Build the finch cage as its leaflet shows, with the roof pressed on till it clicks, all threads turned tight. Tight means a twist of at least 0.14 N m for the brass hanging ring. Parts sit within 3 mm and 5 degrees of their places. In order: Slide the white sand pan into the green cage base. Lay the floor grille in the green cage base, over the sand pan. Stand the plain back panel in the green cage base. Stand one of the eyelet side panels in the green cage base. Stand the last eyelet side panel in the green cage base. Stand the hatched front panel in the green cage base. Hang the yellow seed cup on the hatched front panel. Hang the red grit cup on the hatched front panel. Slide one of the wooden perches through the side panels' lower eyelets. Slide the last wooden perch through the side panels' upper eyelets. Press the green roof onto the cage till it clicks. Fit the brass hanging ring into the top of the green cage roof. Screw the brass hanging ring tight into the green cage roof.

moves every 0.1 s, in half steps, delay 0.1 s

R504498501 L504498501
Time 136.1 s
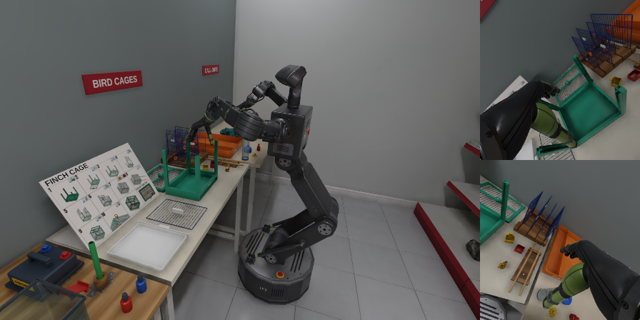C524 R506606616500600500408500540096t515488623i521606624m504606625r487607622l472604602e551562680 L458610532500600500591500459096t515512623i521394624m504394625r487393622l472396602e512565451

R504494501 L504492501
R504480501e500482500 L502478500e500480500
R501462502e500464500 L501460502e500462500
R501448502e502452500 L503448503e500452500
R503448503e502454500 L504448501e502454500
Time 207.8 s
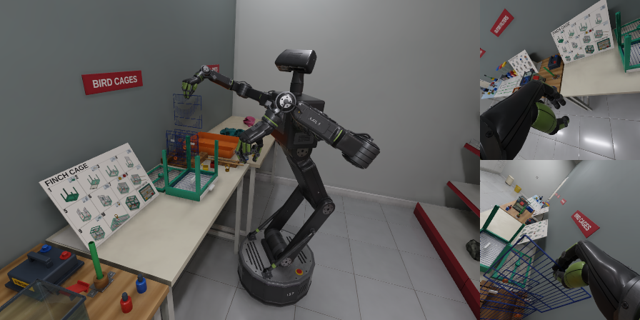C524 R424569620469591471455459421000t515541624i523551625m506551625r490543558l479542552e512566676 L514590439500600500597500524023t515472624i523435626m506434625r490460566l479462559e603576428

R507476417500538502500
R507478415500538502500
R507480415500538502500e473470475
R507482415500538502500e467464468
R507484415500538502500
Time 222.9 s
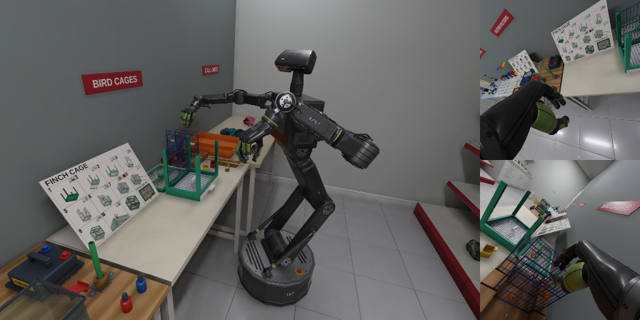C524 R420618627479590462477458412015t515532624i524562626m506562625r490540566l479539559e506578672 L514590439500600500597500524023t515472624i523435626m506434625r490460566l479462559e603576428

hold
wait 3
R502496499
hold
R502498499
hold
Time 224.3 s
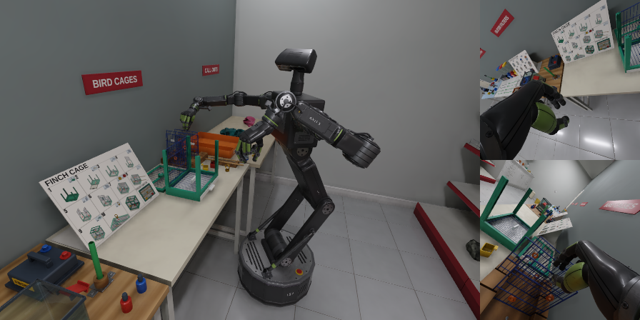C524 R419624624478590463477458412015t515532624i524562626m506562625r490540566l479539559e506583671 L514590439500600500597500524023t515472624i523435626m506434625r490460566l479462559e603576428

R502526500
R504514501
hold
R502498500
hold
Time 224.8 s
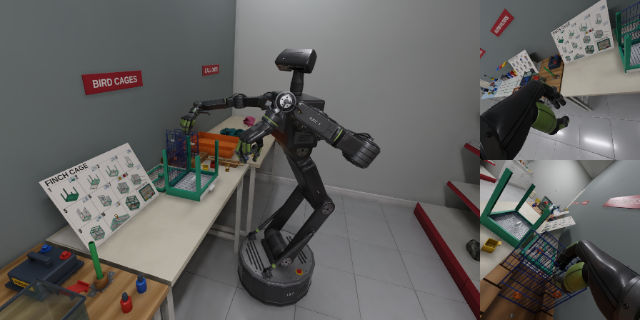C524 R419629624478590463477458412015t515532624i524562626m506562625r490540566l479539559e505585670 L514590439500600500597500524023t515472624i523435626m506434625r490460566l479462559e603576428

Rt500504500i500494500m500495500
hold
Ri500493500m500495500
Rt500504501i500493500m500495500
Rt500504500m500495500
Rt500505500i500496499m500495500
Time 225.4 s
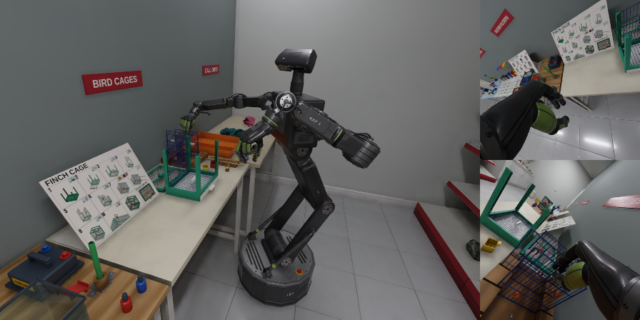C524 R419629624478590463477458412002t515537625i524553627m506554626r490540566l479539559e505585670 L514590439500600500597500524023t515472624i523435626m506434625r490460566l479462559e603576428

Rt501503499i499495498m500499499
Rt501508497i499494498m500499498r500501498l500500499
Rt501508497m500499498r500500497l500500497
Rt501509497m500498499r500500497
Rt501507498i498495498r500500497l501501497
R502496500i498494498r500500497
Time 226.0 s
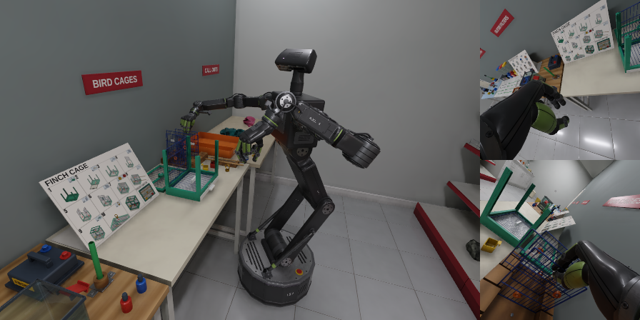C524 R419629624479590463477458412000t515539624i525551626m506551624r490540563l479539556e505585670 L514590439500600500597500524023t515472624i523435626m506434625r490460566l479462559e603576428

R502494500i498495498r500500497l501501498
R502488500
R502482499r500501498l500500498
R502474499
R502464500
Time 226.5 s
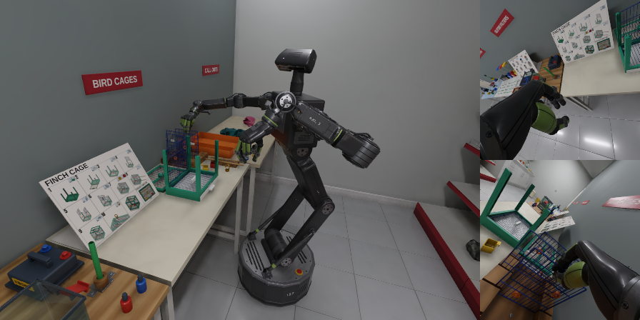C524 R419627624479590463477458412000t515538624i524550625m506550624r490540559l479540553e506584671 L514590439500600500597500524023t515472624i523435626m506434625r490460566l479462559e603576428

R502450500i499497499r499501498l500501499
R502438499
R502426499
R500414500
R500404498
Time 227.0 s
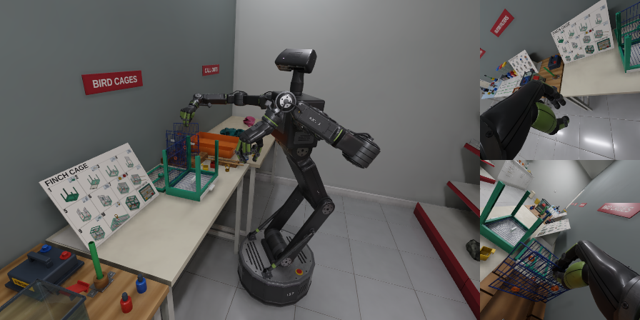C524 R419612624478590463478458412000t515540624i523549625m506551624r490542558l478541552e506579672 L514590439500600500597500524023t515472624i523435626m506434625r490460566l479462559e603576428

R503398497e494464499
R506398491
R511402488t500506498i500498499m500497498r500501500
R518410475
R525420465
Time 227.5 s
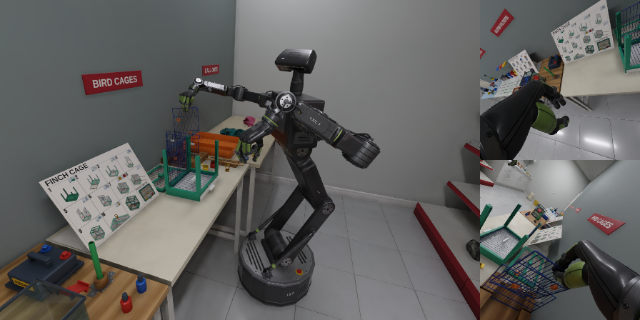C524 R421586622479590463478458412000t515540624i524549625m507551624r490542558l478541552e505571671 L514590439500600500597500524023t515472624i523435626m506434625r490460566l479462559e603576428

R532432452500500502500
R540444442
R549458431e518486512
R555468423500500502500
R559474413
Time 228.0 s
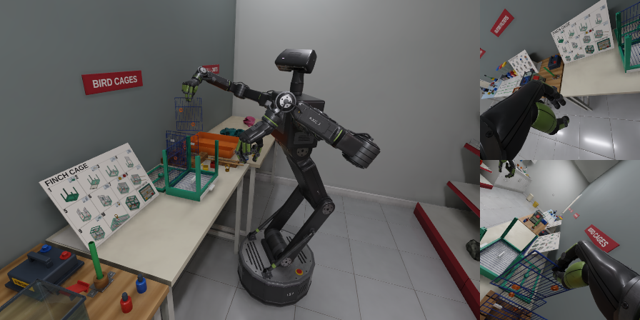C524 R431571607478590463478459412000t515540624i524549625m507552624r490542558l478541552e508567674 L514590439500600500597500524023t515472624i523435626m506434625r490460566l479462559e603576428

R562480410i499499500m499496498
R562482412498498501500
R561484416
R558486421500500502500e490484489
R552486428500500502500e490480489
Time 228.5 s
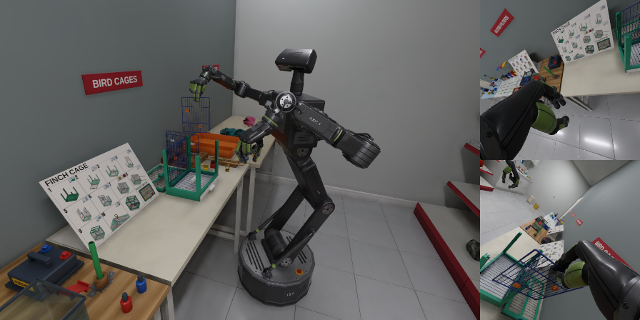C524 R447567583477590463479458412000t515540624i524550626m506551624r490542558l478541552e507565673 L514590439500600500597500524023t515472624i523435626m506434625r490460566l479462559e603576428

R545486439
R537488449
R527492463500500502500
R520494474
R514494485t499505498
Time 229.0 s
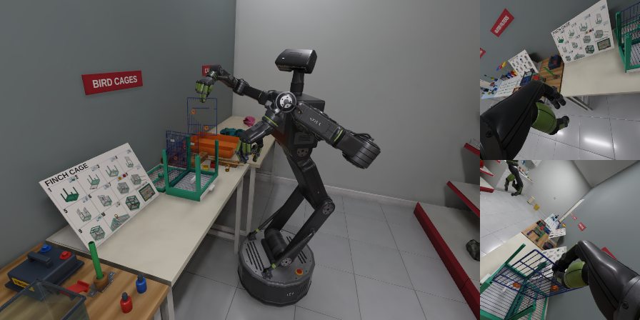C524 R456565569476590463479458411000t515540624i524550626m506551624r490542558l478541552e504561670 L514591439500600500597500524023t515472624i523435626m506434625r490460566l479462559e603576428

R508496494
R504496499
hold
hold
hold
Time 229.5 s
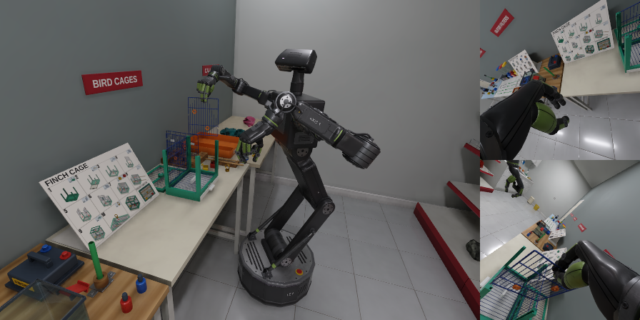C524 R458565567476590463479458411000t515540624i523550625m506551624r490542558l478541552e503561669 L514590439500600500597500524023t515472624i523435626m506434625r490460566l479462559e603576428

hold
hold
hold
hold
R501498504
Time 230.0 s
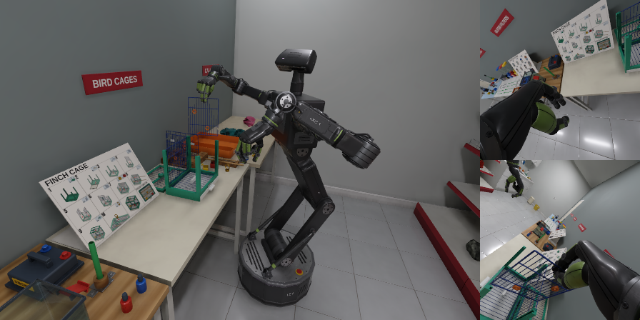C524 R458565567476590463480458411000t515540624i523550625m506551624r490542558l478541552e503561669 L514590439500600500597500524023t515472624i523435626m506434625r490460566l479462559e603576428

hold
R503498503
hold
hold
R501498502
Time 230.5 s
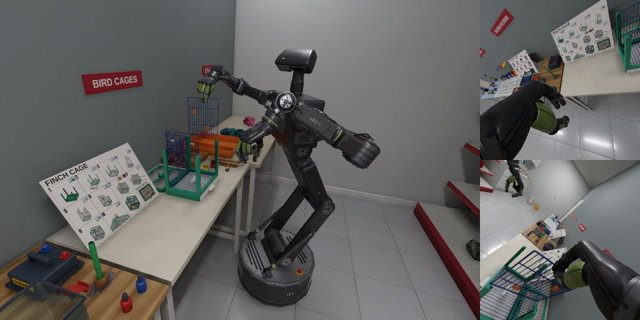C524 R458565567476590463479458411000t515540624i523550625m506551624r490542558l478541552e504561669 L514590439500600500597500524023t515472624i523435626m506434625r490460566l479462559e603576428

R501498502500502500500
R503500505
R505500505500504502500
R505504505501506504500
R505504505501508504500
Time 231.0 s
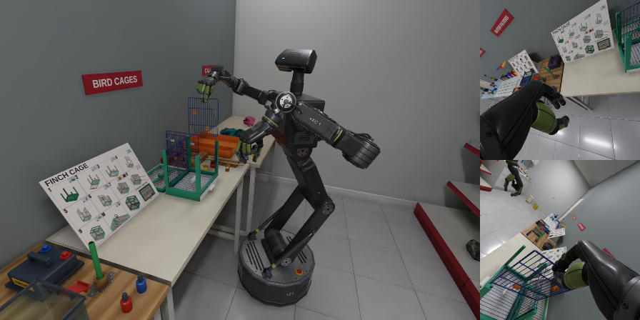C524 R458566568474590464478458412000t515540624i523550625m506551624r490542558l478541552e505561670 L514590439500600500597500524023t515472624i523435626m506434625r490460566l479462559e603576428

R504504507501508502500
R504504509500510502500
R504506507501510504500
R504506507501508504500
R503504505501506502500
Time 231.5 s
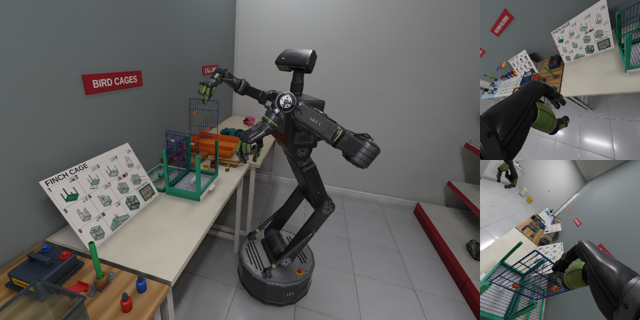C524 R458568569469589467472458414000t515540624i523550625m506551624r490542558l478541552e507561672 L514590439500600500597500524023t515472624i523435626m506434625r490460566l479462559e603576428

R503502505500506500500
hold
R503500505500502502500
hold
R501498502
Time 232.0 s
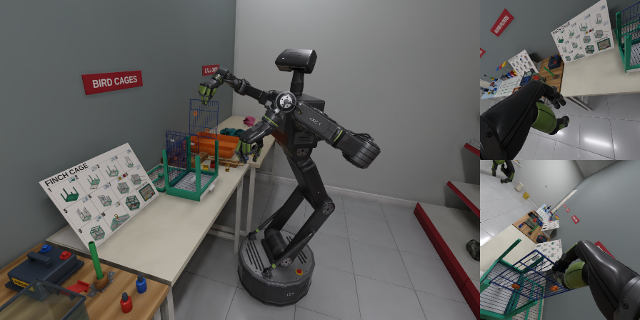C524 R458569570467589469469458415000t515540624i523550625m506551624r490542558l478541552e508562673 L514590439500600500597500524023t515472624i523435626m506434625r490460566l479462559e603576428

hold
hold
hold
hold
hold
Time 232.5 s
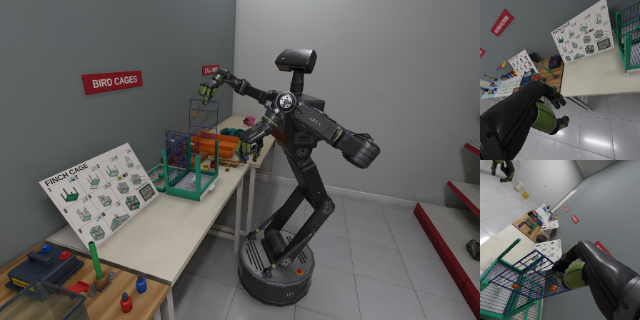C524 R458569570467589469469458415000t515540624i523550625m506551624r490542558l478541552e507562673 L514590439500600500597500524023t515472624i523435626m506434625r490460566l479462559e603576428

hold
hold
hold
hold
hold
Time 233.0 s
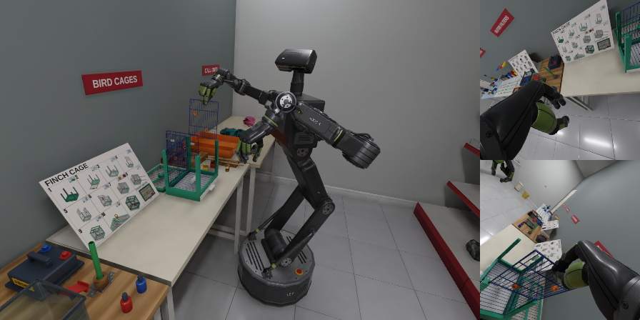C524 R458569570467589469469458415000t515540624i523550625m506551624r490542558l478541552e507562673 L514590439500600500597500524023t515472624i523435626m506434625r490460566l479462559e603576428

hold
hold
hold
hold
R502500500
